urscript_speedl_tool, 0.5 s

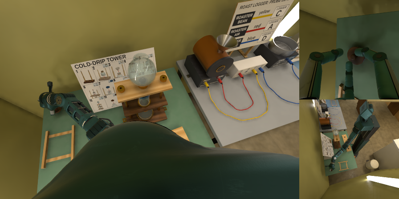R -568 693 326, -53 84 12, 82 54 -19, 32, tips 0 -25 152, 21 12 153, -21 12 153. Base. Camera 1460, 0 88 47, 100 0 0

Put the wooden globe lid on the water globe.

speedl(in_tool([-0.001, 0.008, 0.014, 0.00, 0.00, 0.00]), a=5)
rq_move(213)
set_thumb([0.000, 0.011, -0.001])
set_index([-0.012, -0.007, -0.001])
set_middle([0.011, -0.007, -0.001])
set_base([0.000, 0.000, 0.000])
